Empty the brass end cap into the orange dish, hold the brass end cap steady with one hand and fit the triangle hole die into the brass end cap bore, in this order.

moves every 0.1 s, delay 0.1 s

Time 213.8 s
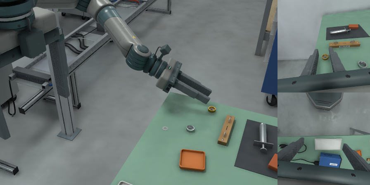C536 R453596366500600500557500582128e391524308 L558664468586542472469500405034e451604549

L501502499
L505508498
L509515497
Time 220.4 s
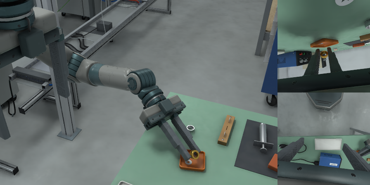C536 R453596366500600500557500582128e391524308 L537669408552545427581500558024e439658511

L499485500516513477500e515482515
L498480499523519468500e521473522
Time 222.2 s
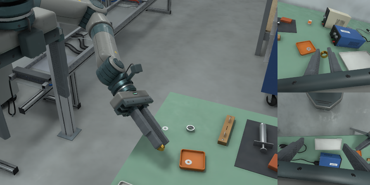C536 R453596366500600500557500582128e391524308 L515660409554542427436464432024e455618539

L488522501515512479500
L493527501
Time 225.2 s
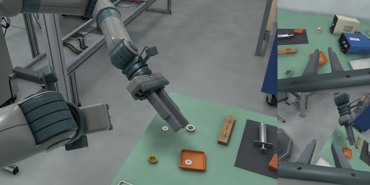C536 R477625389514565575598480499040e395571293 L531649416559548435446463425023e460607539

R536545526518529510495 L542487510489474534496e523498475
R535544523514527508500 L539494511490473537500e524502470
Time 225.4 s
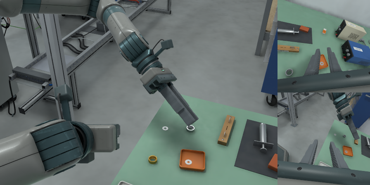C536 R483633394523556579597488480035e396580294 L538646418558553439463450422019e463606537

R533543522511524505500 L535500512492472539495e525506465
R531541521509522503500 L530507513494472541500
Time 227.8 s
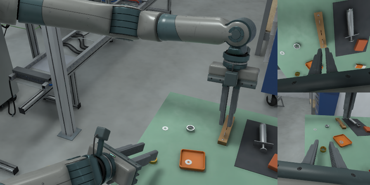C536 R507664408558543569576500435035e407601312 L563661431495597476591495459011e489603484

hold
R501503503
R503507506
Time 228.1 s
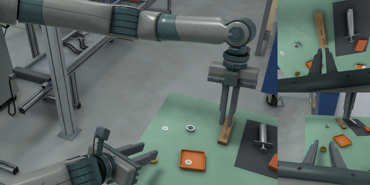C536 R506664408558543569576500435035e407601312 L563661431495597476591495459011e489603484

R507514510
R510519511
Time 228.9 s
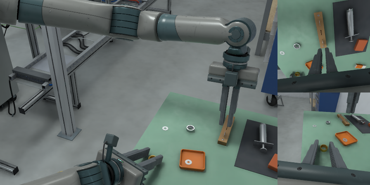C536 R511673413558543569576500435035e407612319 L563661431495597476591495459011e489603484

hold
hold
R498499500500500500484
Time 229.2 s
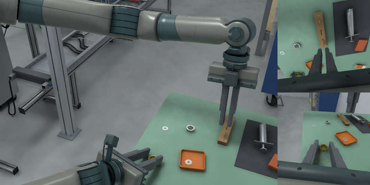C536 R511673413558543569576500435035e407613319 L563661431495597476591495459011e489603484

hold
hold
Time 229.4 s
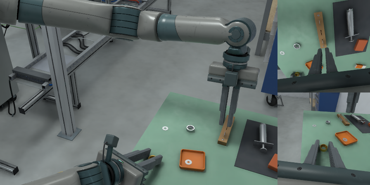C536 R511674413558543569576500435024e407613319 L563661431495597476591495459011e489603484

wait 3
R499498500
R499496500
R499490500
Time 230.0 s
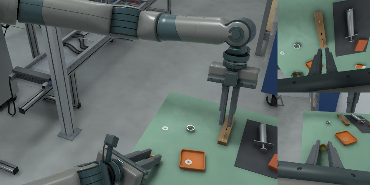C536 R511674413558543569576500435024e407613320 L563661431495597476591495459011e489603484

R498482500
R499472499501501498500
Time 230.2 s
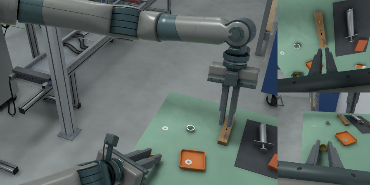C536 R511672413558543569576500435024e407612319 L563661431495597476591495459011e489603484

R500464498503504495500
R503458497507507489500
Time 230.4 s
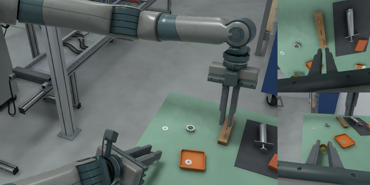C536 R511668413559542569576500435024e408608318 L563661431495597476591495459011e489603484

R505455496511512483500
R507453493515516477500 L498500500
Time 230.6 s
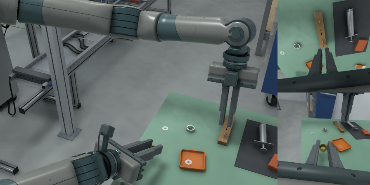C536 R511662412564536568573498432024e408604316 L563661431495597476591495459011e489603484

R507453491518519473500 L498503499
R507453489520520471500 L499509499
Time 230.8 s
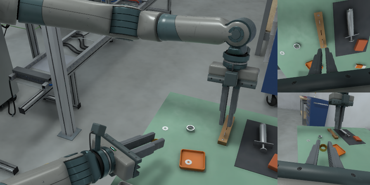C536 R513655411573523564566495425024e406606314 L563661431495597476591495459011e489603484

R506453487520522469500 L499517498
R505453485520522469500 L499521499
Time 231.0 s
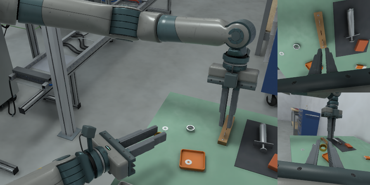C536 R515648410582505557557494418024e402616314 L563663430495597476591495458011e489604484

R503455485520522470500 L498521499
R501461487518519474500 L498516500
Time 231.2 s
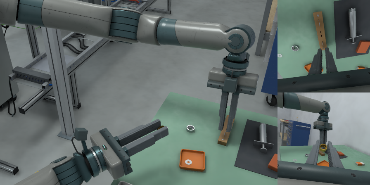C536 R516640408587485546546494411024e397629318 L563666430494597476591495459011e489605483

R499470489514515479500 L499511499
R498479493510510486500 L499507499
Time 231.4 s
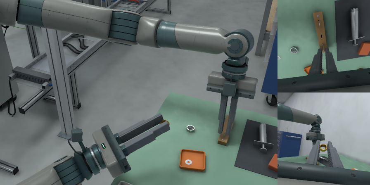C536 R516634406588469535536497407024e394638325 L563669430495597476591495458011e489606482

L498503499
hold
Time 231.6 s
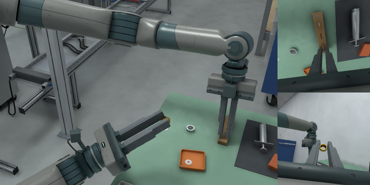C536 R516631404587461529531499405024e394641329 L563671430494597476591495458011e489607482

R499497499501501498500
hold
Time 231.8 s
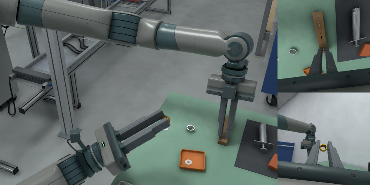C536 R516631404587459527530500405024e394642331 L563671430495597476591495458011e489607482

hold
hold
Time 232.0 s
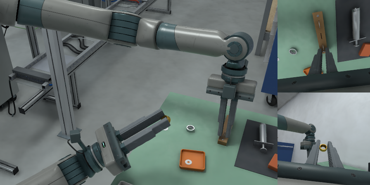C536 R516631404587458527530500404024e394642331 L563671430495597476591495459011e489607482

L498498500500500500489
hold
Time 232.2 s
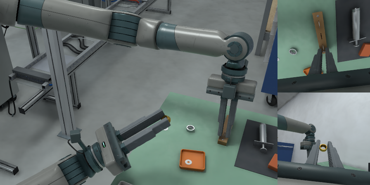C536 R516631404587458527530500404024e394642332 L563671430495597476591495459010e489607482

hold
hold
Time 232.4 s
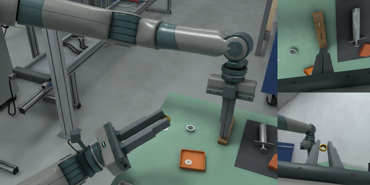C536 R516631404587458527530500404024e394642332 L563671430495597476591495459000e489607482

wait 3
L499497500
L499495500
L498491500
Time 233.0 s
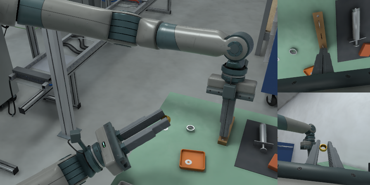C536 R516631404587458527530500404024e394642332 L563671430494597476591495459000e489607482

L497486499500499500500
L492477496498496500500
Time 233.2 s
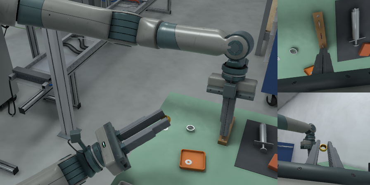C536 R516631404587458527530500404024e394642332 L563670430494597476591495459000e489607482

L486468492496493501500
L476456486492488502500
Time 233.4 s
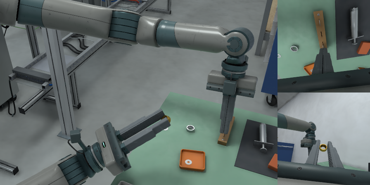C536 R516631404587458527530500404024e394642332 L562666429495597475592495460000e489606483

L467447481489484503500
L459441476486480505500e490502539
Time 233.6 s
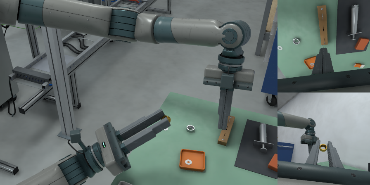C536 R516631404587458527530500404024e394642332 L559660427496596471594494467000e488606487

L454439473484478507500
L450438470483477509500
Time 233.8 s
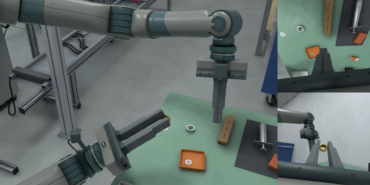C536 R516631404587458527530500405024e394642332 L553650423498593464597494478000e486607494

L448439469482477510500
L446441468481476512500
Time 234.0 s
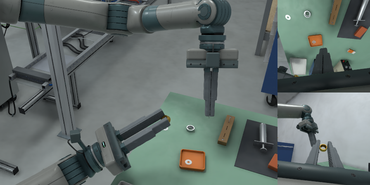C536 R516631404587458527530500404024e394642331 L545641419499589455600496491000e484607500

L445443468480476513500
L444448467479477515500
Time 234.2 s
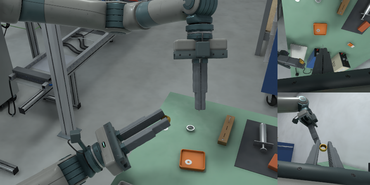C536 R516631404587458527530500405024e394642332 L537632414501584446600501505000e482608505

L446454469480478515500
L454469473483483513500
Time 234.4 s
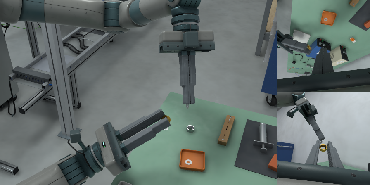C536 R516631404587458527530500405024e394642332 L529624409503578438598510517000e480609509

L464484480487488510500
L477501487492493507500
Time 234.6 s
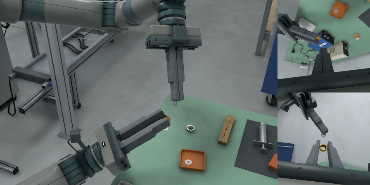C536 R516631404587458527530500405024e394642332 L522619405505573431595518526000e478610512

L486512492
L492515496
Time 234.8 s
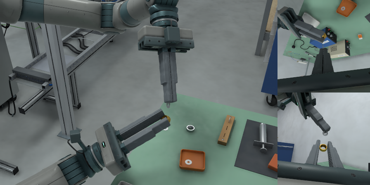C536 R516631404587458527530500404024e394642332 L518619403505570429593523529000e476612514

L495513498
hold
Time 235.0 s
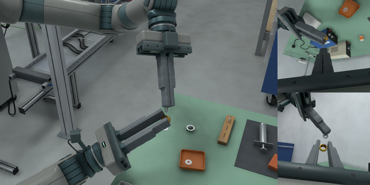C536 R516631404587458527530500404024e394642332 L517622402505569428593524529000e475614515

hold
hold
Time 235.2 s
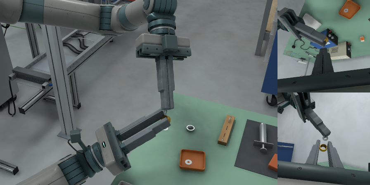C536 R516631404587458527530500404024e394642332 L517623402504569428593524529000e475615515

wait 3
L498500499
hold
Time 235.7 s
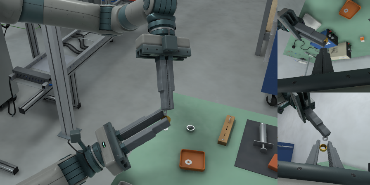C536 R516631404587458527530500404024e394642332 L517624402504569428593524529000e475615516

hold
L498500500
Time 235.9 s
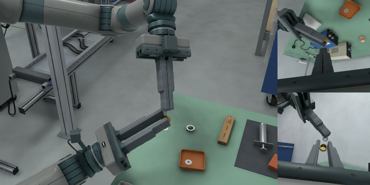C536 R516631404587458527530500404024e394642332 L517624402504569428593524529000e475615515

L498502500
L499505501
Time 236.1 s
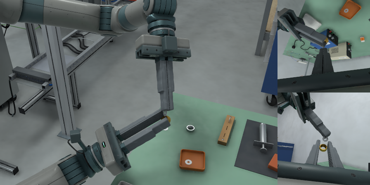C536 R516631404587458527530500404024e394642332 L517624402504569428593524529000e475615515

L499507501
L499508501
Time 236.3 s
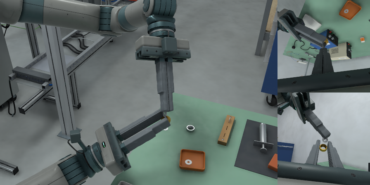C536 R516631404587458527530500404024e394642332 L517625402504569428593524529000e474615516

L499508501
L499507501
